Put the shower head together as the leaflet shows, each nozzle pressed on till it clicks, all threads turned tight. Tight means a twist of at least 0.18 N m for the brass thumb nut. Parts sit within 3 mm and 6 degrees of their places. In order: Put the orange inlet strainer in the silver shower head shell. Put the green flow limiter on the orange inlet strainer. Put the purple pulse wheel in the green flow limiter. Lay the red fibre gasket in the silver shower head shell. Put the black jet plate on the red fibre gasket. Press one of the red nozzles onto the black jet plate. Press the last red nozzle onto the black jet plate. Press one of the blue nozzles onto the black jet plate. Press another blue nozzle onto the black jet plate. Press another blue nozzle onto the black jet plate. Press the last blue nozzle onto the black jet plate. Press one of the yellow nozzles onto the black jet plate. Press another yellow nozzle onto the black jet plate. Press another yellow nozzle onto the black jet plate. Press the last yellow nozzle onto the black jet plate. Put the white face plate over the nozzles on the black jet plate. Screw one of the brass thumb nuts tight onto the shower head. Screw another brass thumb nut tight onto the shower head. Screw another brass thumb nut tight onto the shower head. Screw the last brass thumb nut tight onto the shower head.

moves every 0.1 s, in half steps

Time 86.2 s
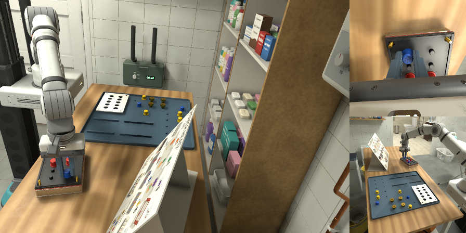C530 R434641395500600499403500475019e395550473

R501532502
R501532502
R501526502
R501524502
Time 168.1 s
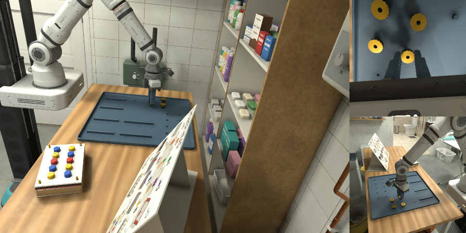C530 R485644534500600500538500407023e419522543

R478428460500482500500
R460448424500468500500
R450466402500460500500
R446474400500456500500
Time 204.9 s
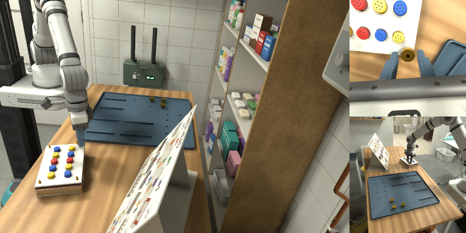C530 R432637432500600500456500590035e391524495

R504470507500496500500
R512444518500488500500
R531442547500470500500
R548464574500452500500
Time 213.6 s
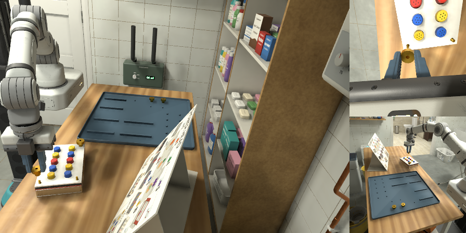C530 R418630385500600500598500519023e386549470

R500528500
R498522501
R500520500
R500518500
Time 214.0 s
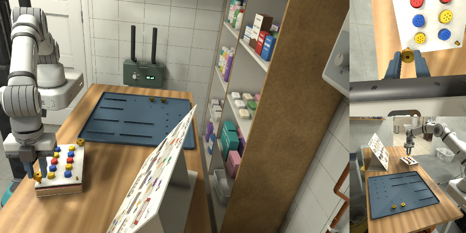C530 R418635385500600500598500518023e386551469

R500514500
R500508500
hold
hold
R500502500500516500500
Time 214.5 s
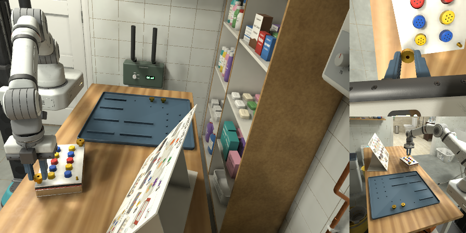C530 R418636385499600500598501518023e386551469

R500502500500536500500
R500502500499568498500
R500502500499598498500
R500502500500612500500
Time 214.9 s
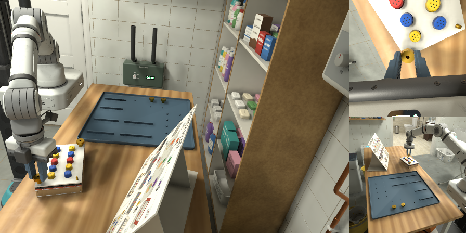C530 R418636385500600499596500473023e386551469

R500502500500614500500
R500502500500614500500
R500502500500614500500
R500502500499614498500
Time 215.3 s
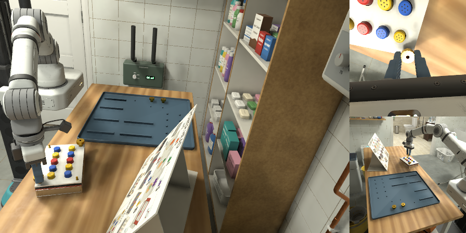C530 R418636385500600500545500411023e386552469

R500502500499614498500
R500502500500614500500
R500502500500614500500
R500502500500614500500
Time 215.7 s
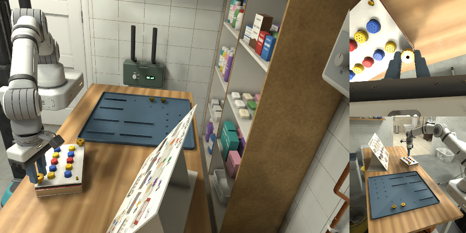C530 R418636385500600500465500406023e386552469

R500502500500614500500
R500502500500614500500
R500502500499614498500
R500500500499614498500
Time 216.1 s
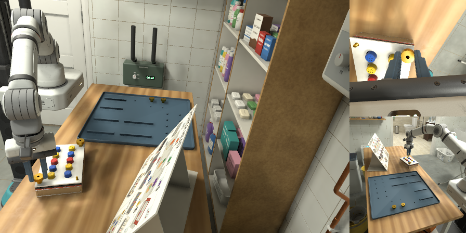C530 R418636385500600500407500463023e386552469

R500500500500614500500
R500500500500614500500
R500500500500614500500
R500500500500614500500
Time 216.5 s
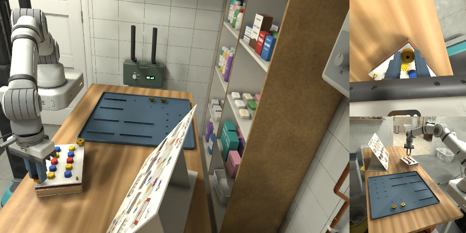C530 R418637385500600500410500543023e386552469

R500500500499614498500
R500500500499614498500
R500500500500614500500
R500500500500614500500
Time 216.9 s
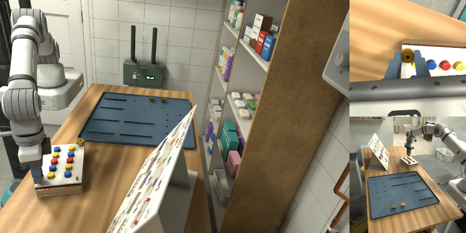C530 R418637385500600500471500596023e386552469

R500500500498614501500
R500500500498614501500
R500500500499614498500
R502500499499614498500
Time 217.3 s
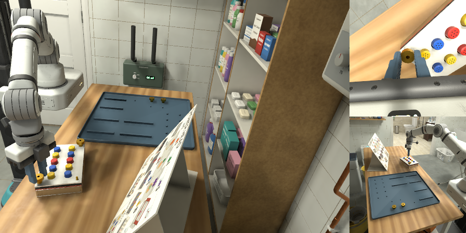C530 R418637385500600500551500586023e386552469

R502500499498608501500
R500500500498568501500
R500500500500526500500
hold
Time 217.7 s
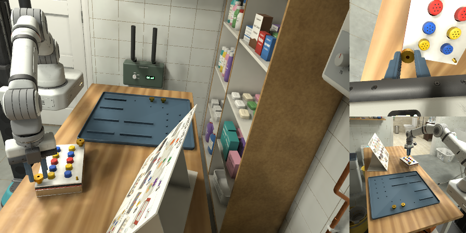C530 R418637385500600500587500550023e386552469

hold
R500500500500500500510
R500500500500500500508
hold
hold
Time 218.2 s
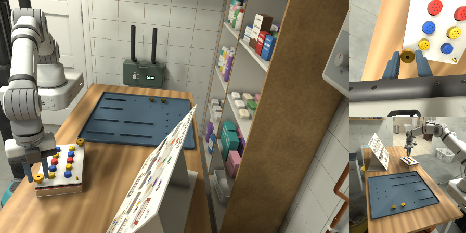C530 R418637385500600500587500550031e386552469

R500500500500498500500
R500500500500484500500
R502500499500464500500
R500498500500432500500
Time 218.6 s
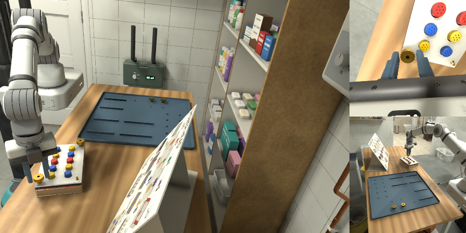C530 R418637385500600500580500560031e386552469

R500498500500404500500
R500500500500390500500
R500500500500388500500
R500500500500386500500
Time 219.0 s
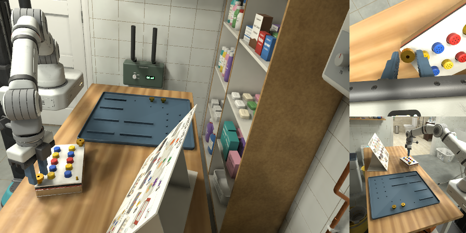C530 R418637385500600500518500598031e386551469

R500498500500386500500
R500500500501388502500
R500500500501388502500
R500500500500386500500
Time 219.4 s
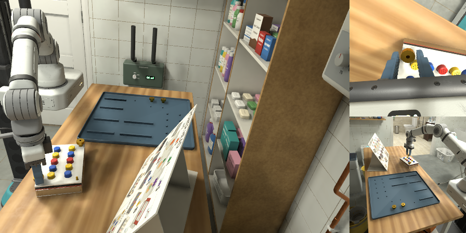C530 R418637385499600500440500580031e386552469

R500500500500386500500
R500500500500388500500
R500500500501388502500
R500498500501386502500
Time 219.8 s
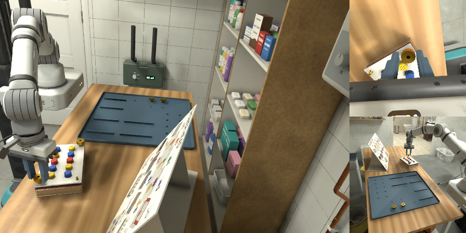C530 R418637385500600499401500510031e386551469

R500498500500386500500
R500500500502388499500
R498500501501388502500
R500500500501386502500
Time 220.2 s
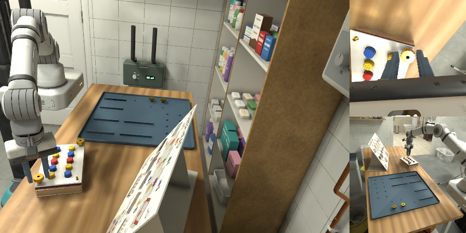C530 R418637385500600500425500434031e386552469

R500500500500386500500
R500500500500388500500
R498500501500388500500
R500498500500386500500
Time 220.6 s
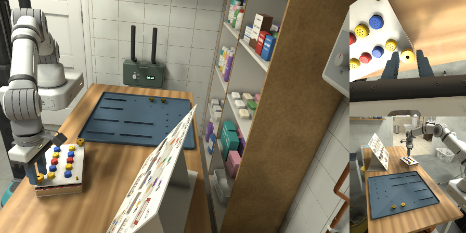C530 R418637385500600500497500400031e386552469

R500500500500386500500
R500500500500388500500
R500500500500388500500
R500498500500386500500
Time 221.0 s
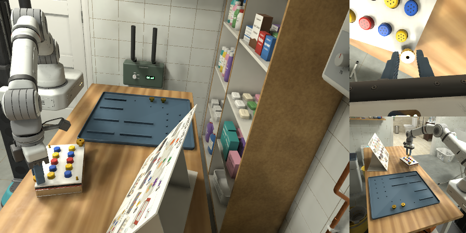C530 R418637385500600500571500430031e386552469

R500500500500394500500
R500500500500432500500
hold
hold
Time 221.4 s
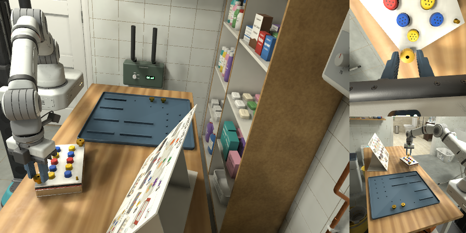C530 R418637385500600500597500474031e386552469

hold
R500500500500500500487
hold
hold
hold
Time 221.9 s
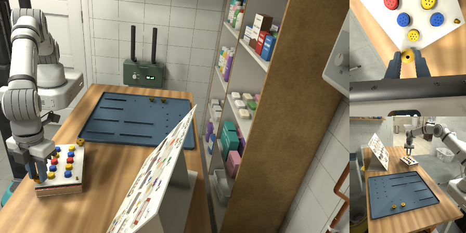C530 R418637385500600500597500474023e386552469

hold
hold
R500498500500508500500
R500498500500524500500
R500498500500552500500
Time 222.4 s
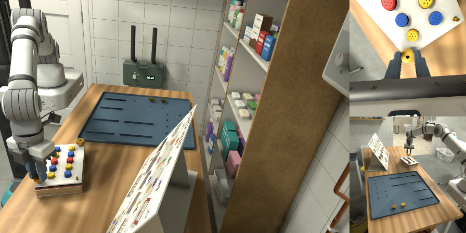C530 R418637385500600500594500467023e386552469

R500498500500584500500
R500498500500606500500
R500498500500612500500
R500498500500612500500
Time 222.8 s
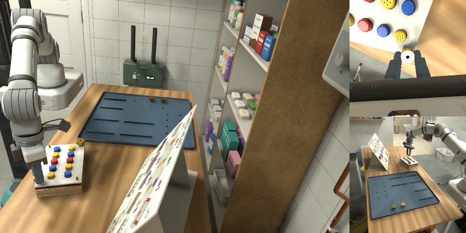C530 R418637385500600500551500414023e386552469

R500498500500612500500
R502498499500614500500
R502498499500614500500
R502498499500614500500
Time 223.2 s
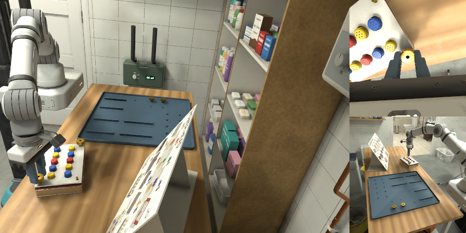C530 R418637385500600500471500404023e386552469

R502498499498614501500
R502498499498612501500
R502498499499612498500
R502498499499614498500
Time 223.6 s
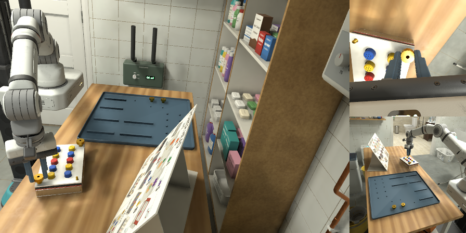C530 R418637385500600500410500456023e386552469

R502498499499614498500
R502498499500614500500
R500498500498612501500
R500496500497612499500
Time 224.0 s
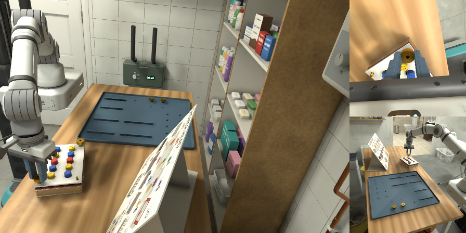C530 R418637385500600500407500536023e386552469

R500496500497614499500
R500496500499614498500
R500496500499614498500
R500496500500614500500
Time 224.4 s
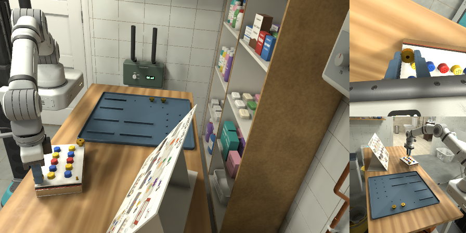C530 R418637385500600500463500593023e386552469

R500496500500612500500
R500496500500612500500
R500496500498614501500
R500496500498614501500
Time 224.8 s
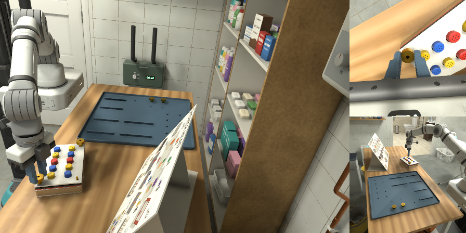C530 R418637385500600500543500590023e386552469

R500496500497612499500
R500496500499588498500
R500496500500546500500
hold
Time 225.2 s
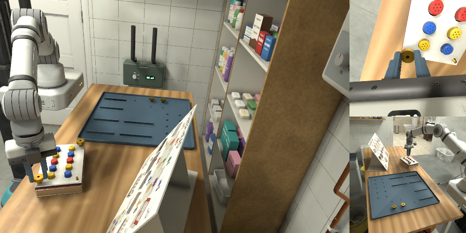C530 R418637385500600500587500550023e386552469

hold
hold
R500496500500500500510
R500496500500500500508
hold
